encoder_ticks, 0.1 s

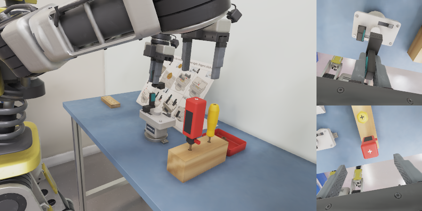R joints 119 55 -98 101 -71 102 -140, 419 -262 1154, 0 0 -100, 12 -99 0, 90. L joints 109 6 -102 79 119 -86 76, 419 -34 1074, -14 -1 -99, 11 -99 -1, 14. Torso joints 454. Base. Camera 46 -682 1256, 49 80 -35, 86 -50 6
3401,2675,931,3202,1245,3209,458,90,3294,2112,884,2948,3397,1065,2910,14,454,0,0,2048

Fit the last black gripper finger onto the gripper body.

3402,2675,932,3202,1245,3209,458,90,3222,2045,874,2840,3388,1073,2875,0,454,0,0,2048
